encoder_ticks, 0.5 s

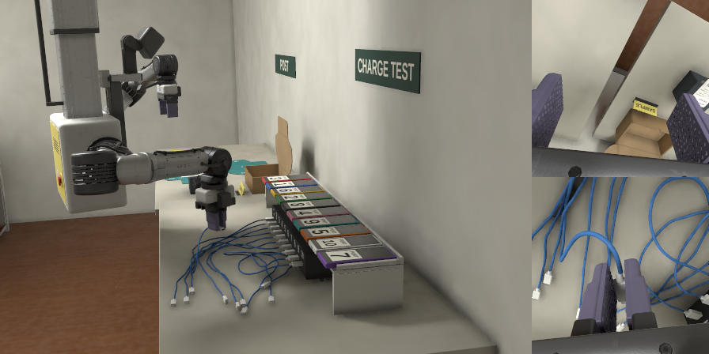R joints 67 112 -68 133 97 -85 93, 252 -501 125, 0 0 -100, 94 33 0, 12. L joints 122 51 -79 124 128 -106 81, 330 207 347, 0 0 -100, 0 100 0, 94. Torso joints 259. Base. Camera -247 -1973 613, 39 89 -23, 91 -41 -3
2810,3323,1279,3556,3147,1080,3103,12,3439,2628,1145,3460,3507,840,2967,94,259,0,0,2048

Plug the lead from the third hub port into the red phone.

2800,3066,1383,3621,3135,964,3234,0,3439,2628,1145,3459,3507,839,2966,94,259,0,0,2048
